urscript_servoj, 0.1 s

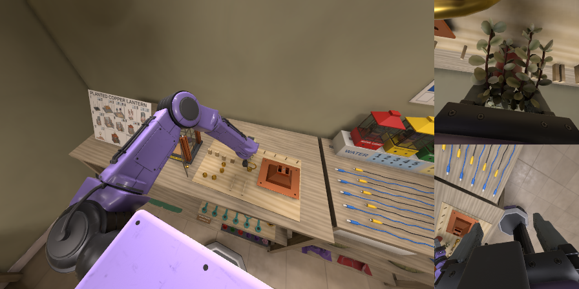R joints 167 17 -22 85 17 -91 48, 463 -480 400, 0 0 -100, -71 -71 0, 94. L joints 107 6 32 84 33 44 -71, 671 98 74, 74 2 -67, -3 100 0, 56. Torso joints 841. Base. Head 26 50. Camera 120 34 693, 58 28 -77, 44 -90 0
servoj([2.9123, 0.2945, -0.3910, 1.4770, 0.2904, -1.5939, 0.8463]) # right
rq_move(0) # right
servoj([1.8671, 0.0975, 0.5540, 1.4606, 0.5805, 0.7592, -1.2342]) # left
rq_move(104) # left
set_torso([0.841])
set_base([0.000, 0.000, 0.0000])
set_head([0.4553, 0.8726])

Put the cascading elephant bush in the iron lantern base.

servoj([2.9151, 0.2947, -0.3925, 1.4815, 0.2883, -1.5903, 0.8444]) # right
servoj([1.9949, 0.1305, 0.5636, 1.5793, 0.6412, 0.7762, -1.2751]) # left
rq_move(112) # left
set_base([0.000, 0.000, 0.0001])
